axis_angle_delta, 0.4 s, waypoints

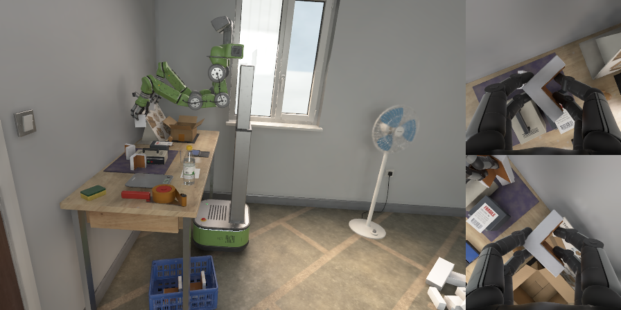R 565 -9 339, 32 19 -93, 77 -62 14, 32, tips 19 -24 146, 18 24 146, -18 24 146, -18 -24 146. L 588 216 262, 36 -14 -92, -39 -92 -1, 30, tips 18 24 146, 18 -23 146, -18 -23 146, -18 24 146. Base. Camera -51 2007 657, 0 -95 -33, -100 -2 6

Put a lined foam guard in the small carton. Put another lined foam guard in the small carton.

right position: -1.0 -15.2 2.1; rotation: -0.31 -0.54 -0.79 15.3; gripper: 1.7; thumb: 0.0 0.7 -0.2; index: 0.0 -1.1 -0.3; middle: 0.0 -1.2 -0.3; ring: 0.0 1.2 -0.3
left position: -2.9 -15.1 1.1; rotation: -0.06 0.02 -1.00 14.4; gripper: 1.5; thumb: 0.0 -0.9 -0.3; index: 0.0 1.2 -0.3; middle: 0.0 1.3 -0.3; ring: 0.0 -1.2 -0.3
base: 0.0 0.0 0.0
